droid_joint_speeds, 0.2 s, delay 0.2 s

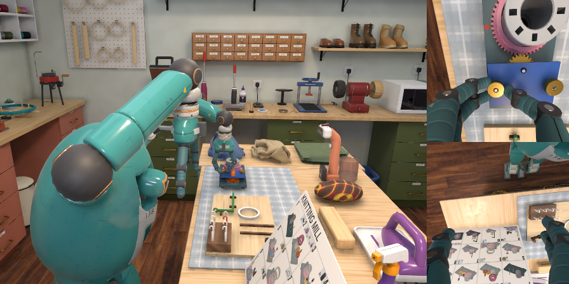R joints 119 88 -59 117 130 -112 -23, 307 -258 1218, 0 0 -100, 0 100 0, 126, tips 0 -75 146, 12 74 147, -12 74 147. L joints 58 108 -54 117 -78 75 26, 355 437 955, 0 0 -100, 100 -2 0, 16, tips 0 16 144, 12 -18 146, -12 -16 146. Torso joints 468. Base. Camera 435 -989 1540, -9 95 -30, 100 9 1

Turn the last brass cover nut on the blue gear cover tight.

[0.00, 0.00, 0.00, 0.00, 0.00, 0.00, -0.01, 0.00, 0.000, 0.000, 0.000, 0.000, 0.000, 0.000, 0.000, 0.000, 0.000, -0.05, -0.01, 0.06, 0.00, -0.01, 0.02, -1.53, 0.99, 0.000, -0.040, -0.025, 0.000, 0.031, -0.016, 0.000, 0.035, -0.013, 0.000, 0.000, 0.000, 0.00]
